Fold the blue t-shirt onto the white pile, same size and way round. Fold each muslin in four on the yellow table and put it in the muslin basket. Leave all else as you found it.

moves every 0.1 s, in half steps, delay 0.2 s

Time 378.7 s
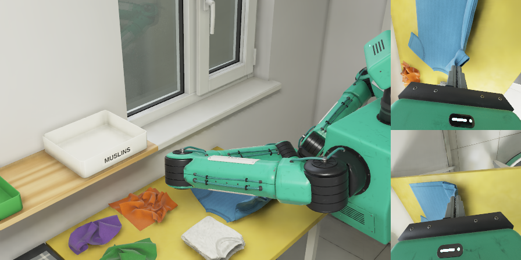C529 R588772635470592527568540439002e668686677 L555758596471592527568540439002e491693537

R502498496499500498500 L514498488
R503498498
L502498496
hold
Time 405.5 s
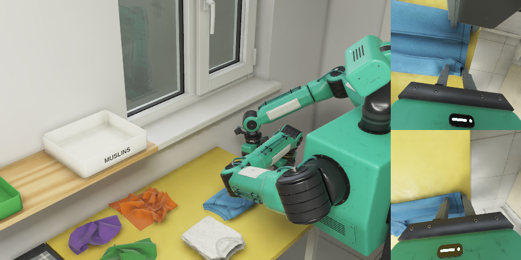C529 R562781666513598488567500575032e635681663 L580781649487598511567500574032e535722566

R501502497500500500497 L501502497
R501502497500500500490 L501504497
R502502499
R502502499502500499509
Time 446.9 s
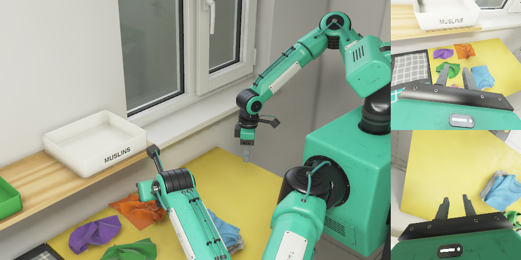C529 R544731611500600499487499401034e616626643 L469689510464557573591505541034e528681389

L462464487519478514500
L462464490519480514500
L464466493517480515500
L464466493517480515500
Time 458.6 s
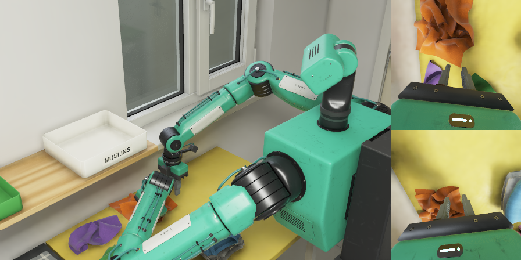C529 R479767609501600500572499430030e557666636 L453772577470591529565542436028e456727468

R501528497 L494516509483500482500
R501526497 L495514506484500484500
R502524499 L496512505484500484500
R502522499e494516492 L498512504485500486500
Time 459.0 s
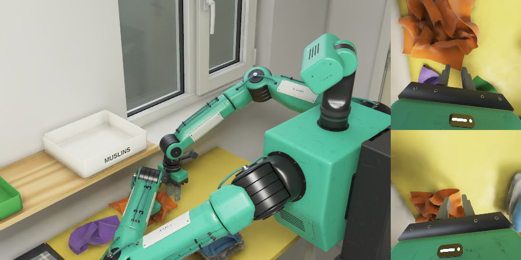C529 R479773608500600500572500430030e556671635 L451776579483597517570524432028e455728476

R502520499 L499510503487500487500
R502518499 L499508503488500489500
R502516499e500530500 L499506503489500491500
R504512499e503534505 L503506501492500491500
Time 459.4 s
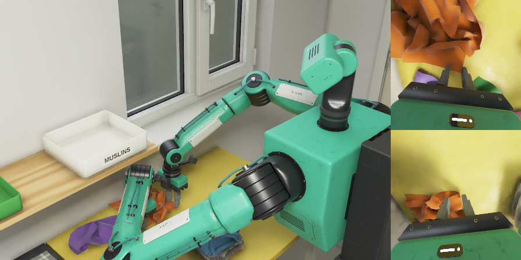C529 R479779608500600500572500430030e555674634 L451779580494600506571509430028e455729483

R503508501e505526504 L502504499494500495500
R503504501 L502500499496500498500
hold
hold
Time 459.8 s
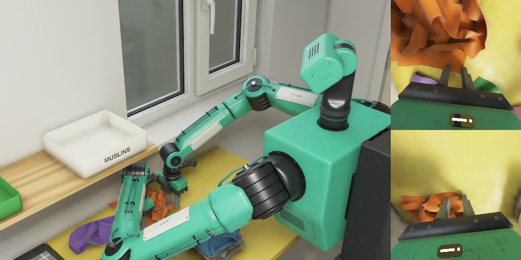C529 R479781608500600500572500430030e555679634 L450781580500600500571500430028e455729487

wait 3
L500496500
hold
hold
L503498501
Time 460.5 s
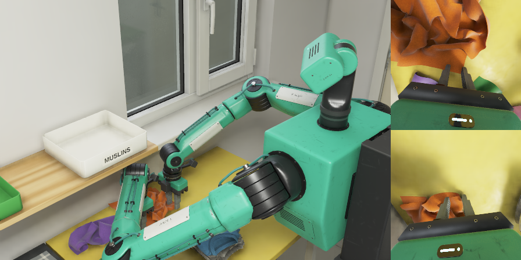C529 R479782608500600500572500430030e555679634 L450781580500600500571500430028e455728487

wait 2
R502500499 L503500501
R502502499 L502502499
R504502499
hold
L503498501
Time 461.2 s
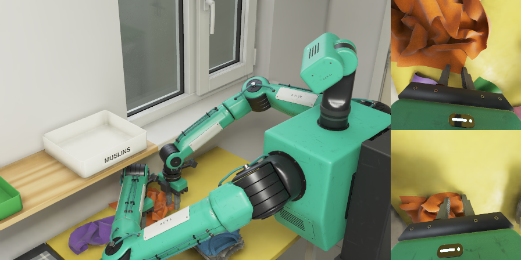C529 R479782608500600500572500430030e555680634 L450781580500600500571500430028e455729487

hold
hold
hold
hold
hold
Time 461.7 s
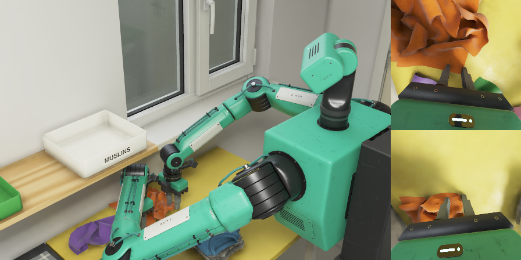C529 R479782608500600500572500430030e555680634 L450782580500600500571500430028e455729487

R502500499 L503500501
R502502499 L503502501
L503502498
R503502501
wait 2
R503502501500500500493 L502502499500500500493
hold
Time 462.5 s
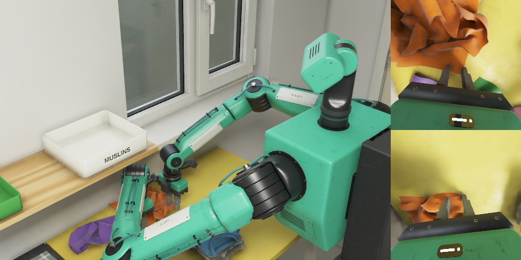C529 R479782608500600500572500430030e555680634 L450782580500600500571500430028e455729487

R504502499499500498493 L502502499500500500493
hold
R502502499500500500494 L502502499500500500495
hold
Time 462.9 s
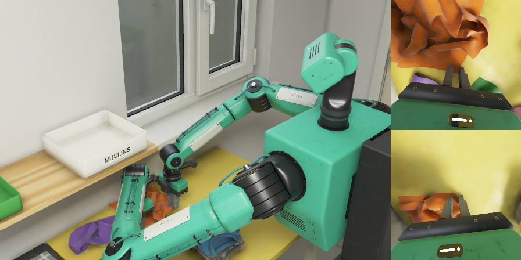C529 R479782608500600500572500430016e555680634 L450782580500600501571500430014e455729487

R504502499500500500497 L502502499498500501497
hold
R503502501500500500497 L503502501500500500497
hold
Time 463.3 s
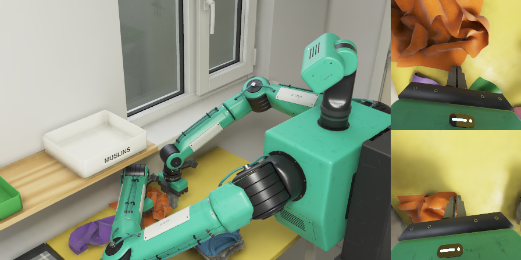C529 R479782608500600500572500430005e555680634 L450782580500600500571500430002e455729487

hold
hold
hold
R503502501500500500504
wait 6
L500494500
L501486502
L501486502
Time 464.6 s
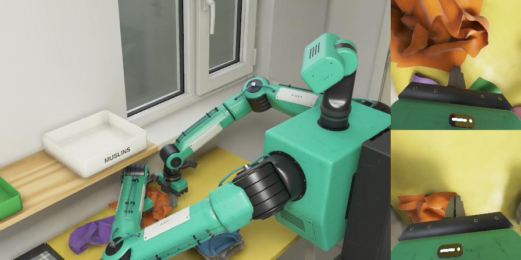C529 R479782608500600500572500430002e555680634 L450782580500600500571500430000e455729487

hold
hold
hold
L499498506500498500540
L494498509500498500540
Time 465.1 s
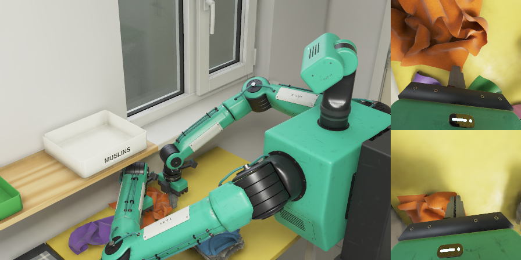C529 R479782608500600500572500430002e555680634 L450780580500600500571500430000e455728487

L492498513500500500540
L492498513500502500523
L496502508
L499504503
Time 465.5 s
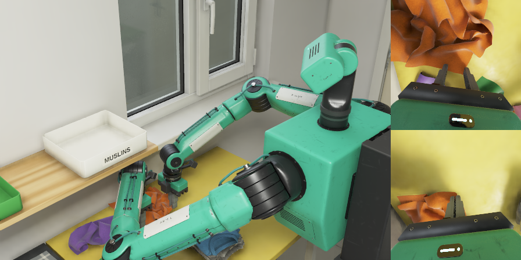C529 R479782608500600500572500430002e555680634 L448780583500600500571500430044e455728489

L503506501
L503508501
hold
hold
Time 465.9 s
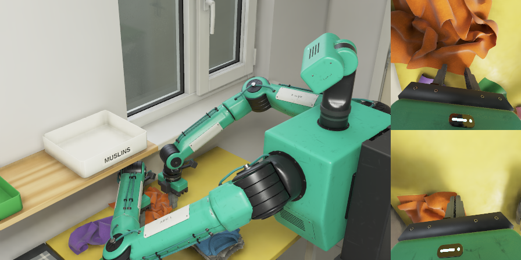C529 R479782608500600500572500430002e555680634 L448781583500600500571500430044e455728490

L502500499498500501497
L502500499500500500509
L502500499500500500497
hold
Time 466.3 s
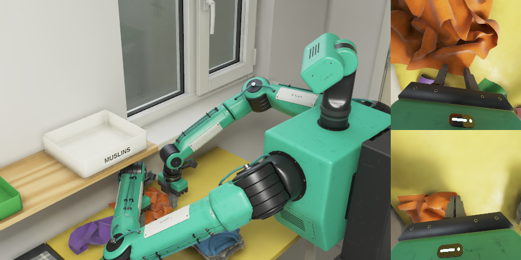C529 R479782608500600500572500430002e555680634 L448782583500600500571500430041e455728491

L503500501500500500497
hold
L503500501500500500497
hold
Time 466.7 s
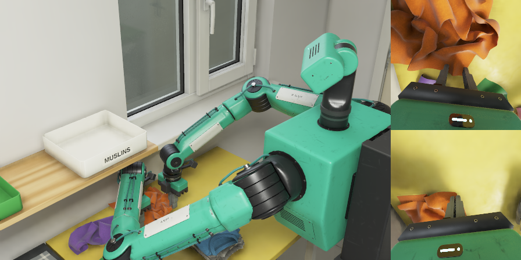C529 R479782608500600500572500430002e555680634 L448782583500600500571500430035e455728491

L502500499500500500497
hold
L502500499498500501497
hold
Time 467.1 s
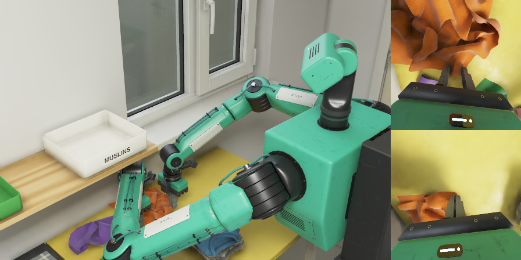C529 R479782608500600500572500430002e555680634 L448782583501600500571500430029e455728491

L503500501500500500497
hold
L502500499501500502497
hold
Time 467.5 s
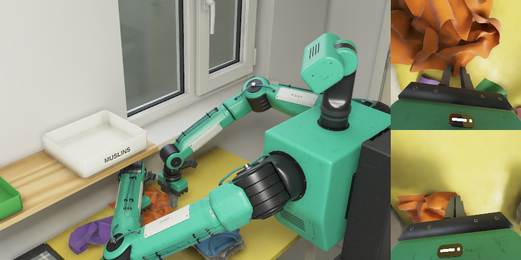C529 R479782608500600500572500430002e555680634 L448782583500600500571500430023e455728491

L503500501500500500497
hold
L503500501500500500497
hold
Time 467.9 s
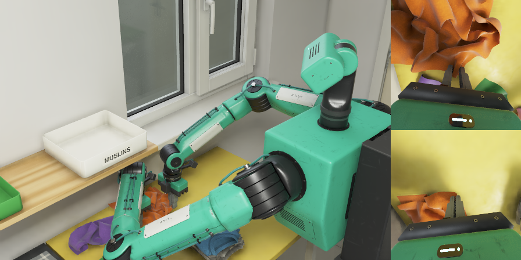C529 R479782608500600500572500430002e555680634 L448782583500600500571500430017e455729490

L502500499500500500497
hold
L502500499500500500497
hold
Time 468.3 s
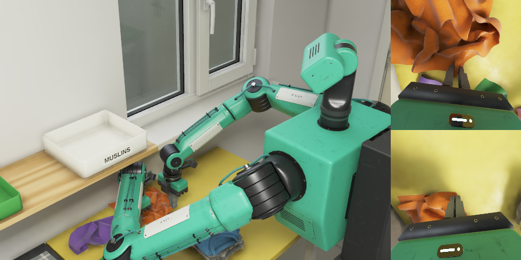C529 R479782608500600500572500430002e555680634 L448782583500600500571500430011e455729490

hold
L503500501498500501496
L503500501498500501509
L502500499500500500497
L502500499500498500497
hold
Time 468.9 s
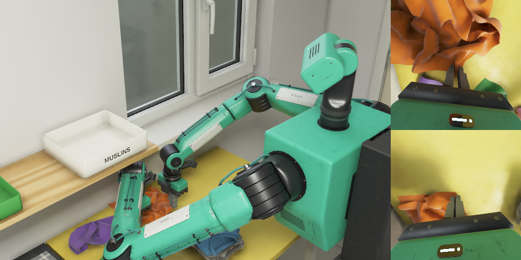C529 R479782608500600500572500430002e555680634 L448782583500600500571500430012e455729491

L503500501500500500500
hold
L502500499500500500496
L502500499500500500509
hold
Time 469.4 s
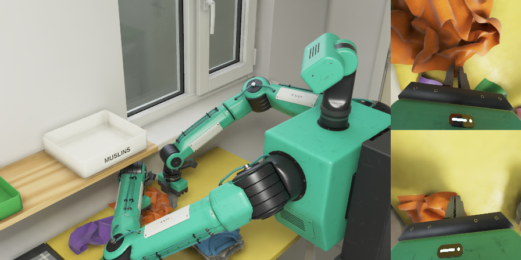C529 R479782608500600500572500430002e555680634 L448782583500600500572500430011e455729491

hold
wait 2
L503500501500500500504
hold
L503500501500500500504
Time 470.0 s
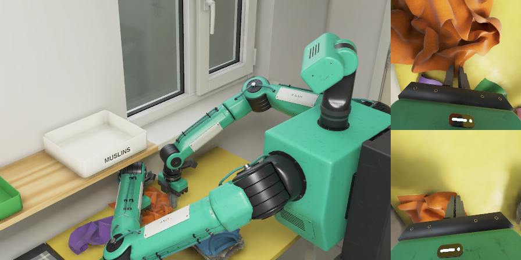C529 R479782608500600500572500430002e555680634 L448782583500600500572500430011e455729490

hold
hold
L500502500
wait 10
R508500504500500500490 L508498502501500502490
R516496509 L516496506
R521494512 L522492507
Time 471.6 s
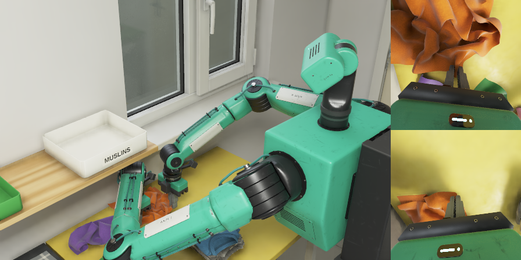C529 R479782608500600500572500430002e555680634 L448781583501600500571500430010e455729491

R525490515 L526488509
R526486516 L526486509
R527484518 L530486511
R529484521e519484521 L531484513
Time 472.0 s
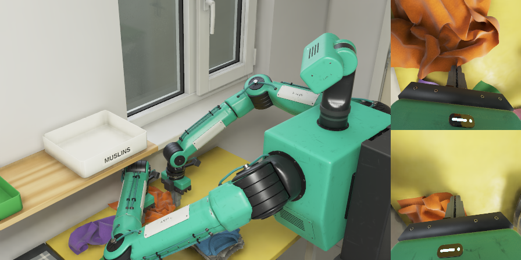C529 R482782611500600500572500430002e558678638 L451780585500600501571500430002e455729492

R533484523e521482524 L533482513
R534482525e527484525 L536480517e502500513
R536480524e528484527 L537480518e505508528
R540480526e530482526 L539478517
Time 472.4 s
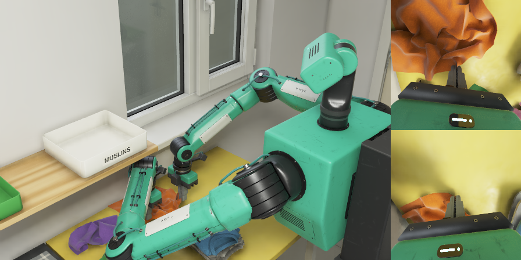C529 R488778615500600501572500430002e563674643 L458777587500600501571500430002e456730494

R542478529e533478526 L542476519
R543476531 L544474521
R546476532 L545474523
R546476532 L545472523
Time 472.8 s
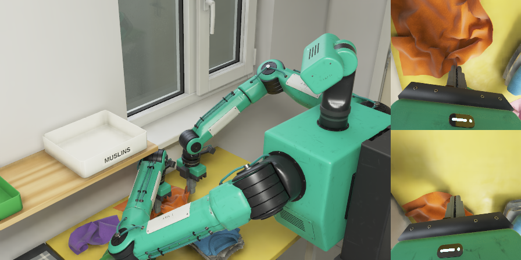C529 R496774621500600500572501430002e570669649 L466773591500600501571501430002e457731499

R542476529 L541472521
R529484517 L523482513
L509494503
hold
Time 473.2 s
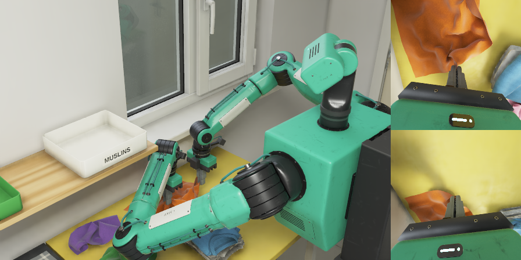C529 R506769628500600500572501430002e580664655 L475767596500600500571500430002e459731507

hold
hold
hold
hold
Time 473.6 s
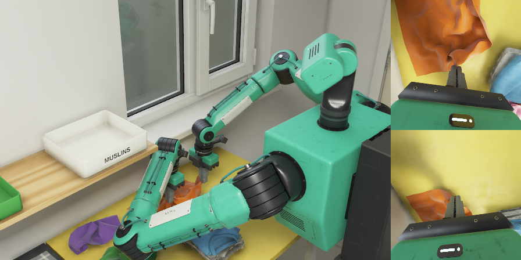C529 R507769629500600500572500430002e581663656 L476767597500600500571500430002e459731507

hold
hold
B500496500
B500483500
B500469500
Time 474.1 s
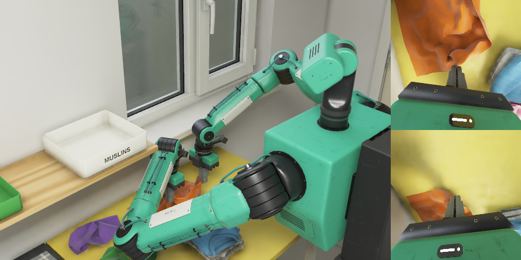C529 R507769629500600500572500430002e581663656 L476767597500600500571500430002e459731507

B500463500
B500466500
B500478500
hold
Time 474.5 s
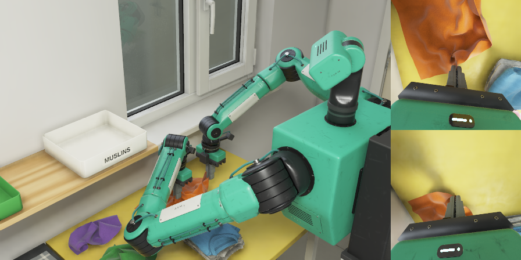C529 R516769637500600500572500430002e590663664 L485767605500600500571500430002e467731515

L492500491
hold
hold
R508498504498500501500
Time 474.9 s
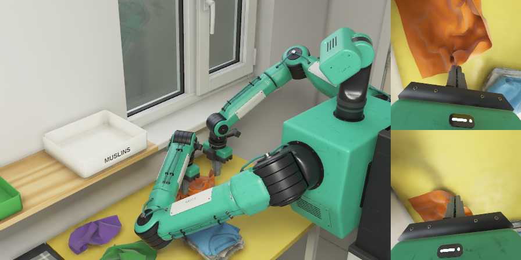C529 R519769640500600500572500430002e593663667 L488767608500600500571500430002e471731518

hold
R502498499
hold
hold
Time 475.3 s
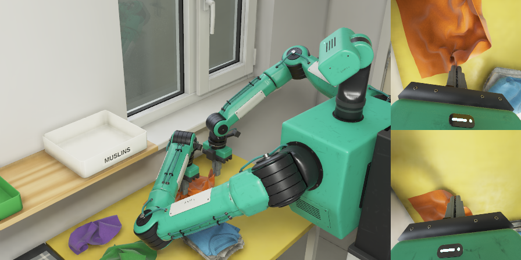C529 R520769640500600500572500430002e594663667 L488767608500600500571500430002e471731519

hold
hold
R507496503 L506494501e496494505
R513494505 L511492502e493486507
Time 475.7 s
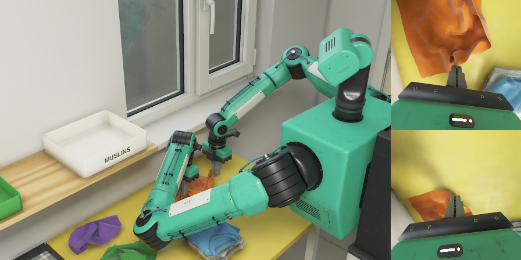C529 R519769640500600500572500430002e594664667 L488767608500600500571500430002e471731519

R517492508501500502500 L514490503501500502500e491484508
R518490509 L515486504e492484510
R520488511 L515486504501500502500
R521488512501500502500 L516484506
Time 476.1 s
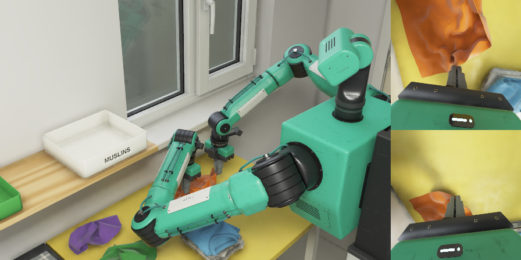C529 R522768641499600500572501430002e596662668 L490765609499600501571501430002e470729519

R525486512 L519482506501500502500e497492514
R525484512501500502500 L521480505e492482513
R526482514 L521480502501500502500e489476512
R526482514503500501500 L519478504504500502500e492480513
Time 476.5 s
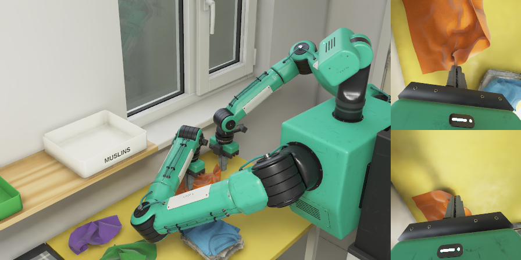C529 R526765644498600501572502430002e601660670 L494762610498600502571502430002e469727522

R528480512 L519478504e490476514
R528478512502500503500 L521474502501500502500e489470515
R530476511 L521474502501500502500e493476515
R528474510501500502500e535496512 L521472502502500503500e496486512
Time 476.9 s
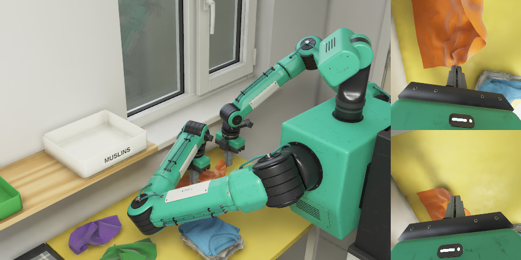C529 R532761647497600502572504430002e607656672 L498758611497600503571504430002e467722524

R528472510503500501500e540510516 L519470499502500503500e492476513
R528472510503500501500e541504513 L516468499502500503500e486464512
R526470506502500503500 L515462497504500502500e488466511
R523466506502500503500 L515458497505500504500e488464511
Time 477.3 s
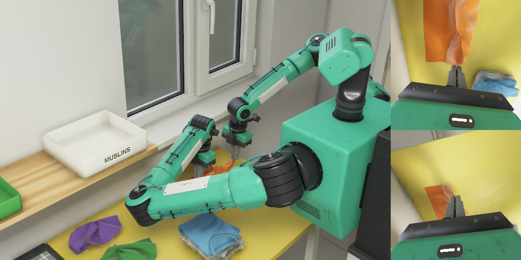C529 R538755650496600504571506430002e615655675 L502751612495600505571507430002e465717527

R524458503505500504500 L514454495503500505500e486454512
R524452503505500504500 L514452495503500505500e484444511
R524448503505500504500 L514454495505500504500e487448509
R524446503505500504500 L514458495505500504500e491462508
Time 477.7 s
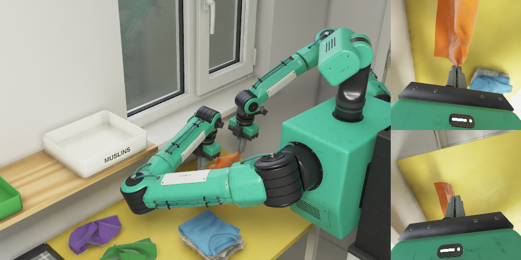C529 R543747651493600507571510430002e623650677 L505742611491599508571512430002e462708529

R523448499503500505500 L514468493505500504500e496478505
R522454497502500503500 L515480490505500504500
R521464495505500504500 L513494487502500503500
R519478492505500504500 L513508484502500503500
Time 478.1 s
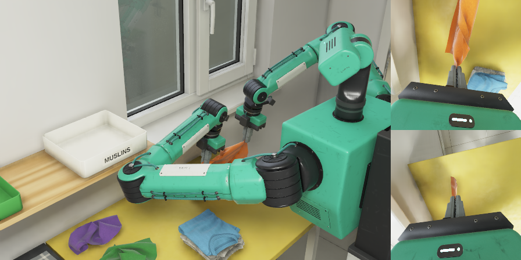C529 R548736652489599510571514431002e632644676 L508735610488599512570517431002e460699531

R520494486504500502500 L518518480502500503500
R521508481504500502500 L520528479502500503500
R521522478502500503500 L521534478502500503500
R525532476502500503500 L520534476
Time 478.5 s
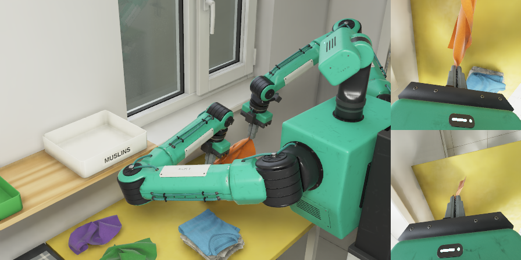C529 R552733650487598513570518431002e638641676 L511737607486598513570519431002e460700530

R526536475502500503500 L520532476503500501500
R525536473502500503500e492514503 L520532479504500502500
R523536474504500502500e491516504 L518528480
R523532477e501534512 L518526480501500502500
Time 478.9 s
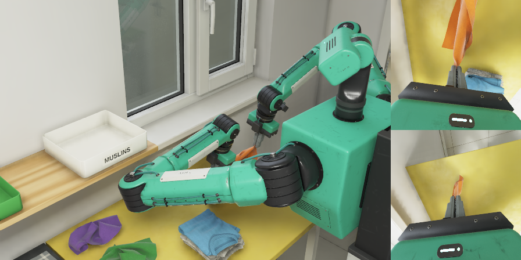C529 R558740645485598514570521432002e638644677 L515745602485598515570522432002e461705528

R522530480501500502500e507548514 L516524481
R521528481e505538511 L518524483501500502500
R521526481501500502500 L518524483
R518524480 L515520483
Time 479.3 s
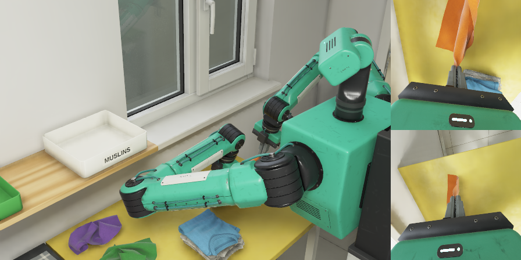C529 R562748640484597516570523432002e638651679 L519751598483597516570523432002e462709526

R516524481501500502500 L515520483501500502500
R516522484 L514520485
R518522483503500501500 L514518485
R516520484 L513516487
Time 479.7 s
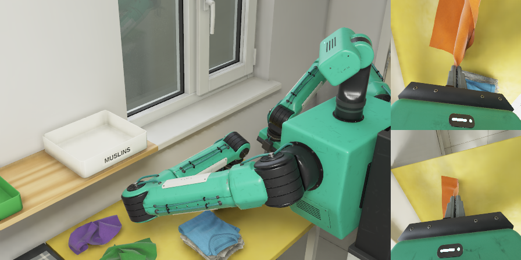C529 R566754636483597517569524432002e638656680 L522756595482597517569524432002e463712525

R513518487501500502500 L511516488
R513516487e509532506 L510514490503500501500
R514514488e511536505 L510512490
R510512490501500502500e508528504 L509510489
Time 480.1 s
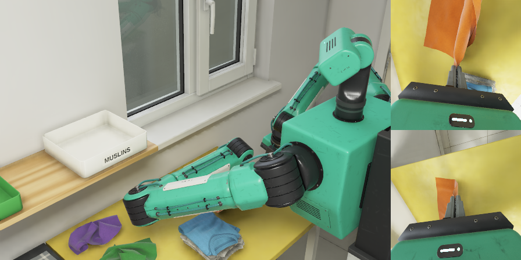C529 R569758633482597518569525432002e637660681 L525760593482597517569525432002e464715524

R509512492e501520502 L508508490
R507508493e500516500 L507508493
R504504495
L501500497501500502500
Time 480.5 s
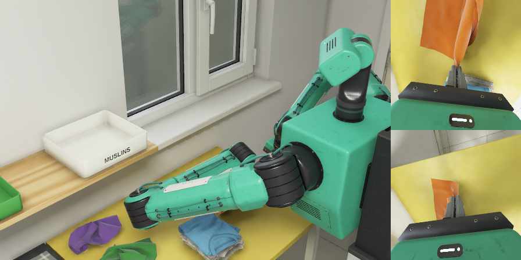C529 R571761631482597518569526432002e638666681 L526763591482597518569525432002e464717523

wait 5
R501498497
hold
hold
hold
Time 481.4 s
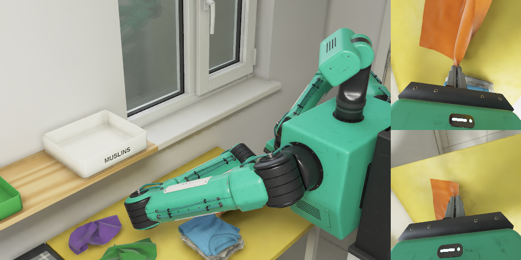C529 R571762631481597518569526432002e639667682 L527763591481597518569526433002e465718523

R500498500499502498500 L499498498497502499500
R498498501495502496500 L496496501495502496500
R498500504494502495500 L494494502494502495500
R499500506494504495500 L493494500493504493500
R499498506493504493500 L491494501490506492500
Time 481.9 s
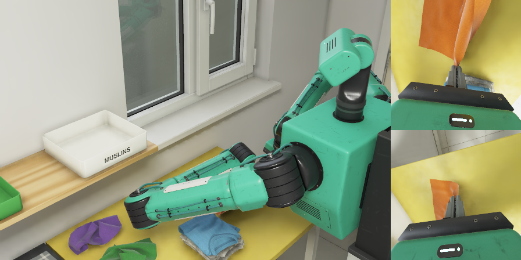C529 R571762631483597516569523431002e639667681 L526763591483597516569524431002e464717523

R497498507492506491500 L491496504490506492500
R497500509489506491500 L490496507489506491500
R497502509488506489500 L487496506488506489500
R497500509487506487500 L486494507486506490500
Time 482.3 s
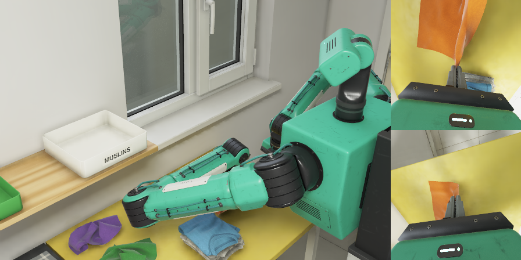C529 R570762633489599511568515428002e639666681 L524762592489599510567515428002e463715523

R497500509487508487500 L485496510486506490500
R496502512485508489500 L485498510485506489500
R496502512484508487500 L485498510484508487500
R496502515485508486500e490500500 L485498513482508488500
